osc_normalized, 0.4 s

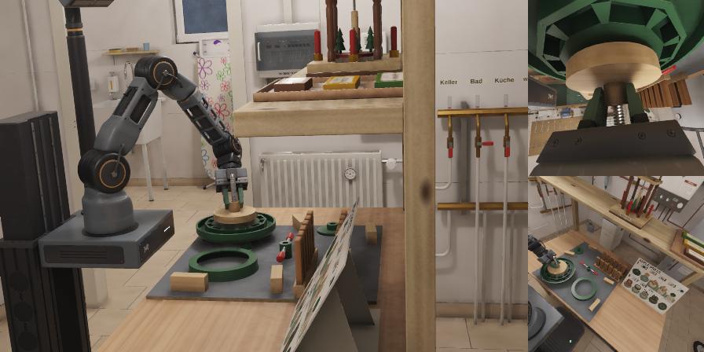R 372 198 123, 21 -60 -77, 94 34 -1, 31. Base. Camera 875 -1728 657, -20 95 -22, 98 19 -6

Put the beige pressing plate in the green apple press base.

[0.000, 0.002, -0.093, 0.001, 0.003, -0.002, -0.03, 0.000, 0.000, 0.000]
